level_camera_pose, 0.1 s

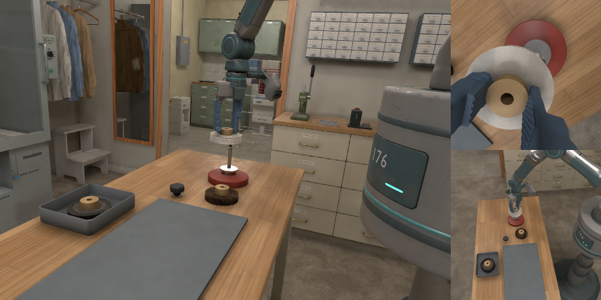R 35 195 958, 0 100 0, 96 0 30, 38. Base. Camera 1202, 2 26 96, 100 -7 0
R509549490500600500596500530038 B500500500

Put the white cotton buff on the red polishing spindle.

R513548498501600500597499525030
